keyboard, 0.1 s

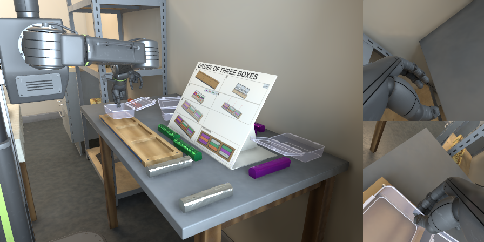R -295 333 1227, 13 98 -13, -48 18 86, 0, tips 12 33 104, 18 42 105, 6 42 105, -8 36 47, -18 35 43. L -268 321 1590, 5 100 -5, -79 1 -61, 39, tips 12 -13 105, 20 -65 105, 6 -65 105, -9 -33 56, -18 -33 50. Base. Camera 391, 0 32 95, 100 1 0

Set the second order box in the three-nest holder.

R> f4
